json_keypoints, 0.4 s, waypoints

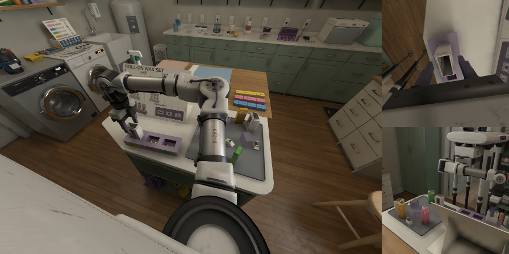R 530 445 119, -1 0 -100, 99 12 -1, 60. Base. Camera 244 29 564, 63 24 -74, 36 -93 0
{"arm": {"points": [532.0, 444.3, 238.7, 490.3, 439.8, 119.3, 570.0, 449.2, 118.2]}, "base": [0.0, 0.0, 0.000]}

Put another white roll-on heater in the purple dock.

{"arm": {"points": [543.0, 421.0, 287.6, 502.9, 418.5, 167.6, 583.1, 422.6, 167.6]}}
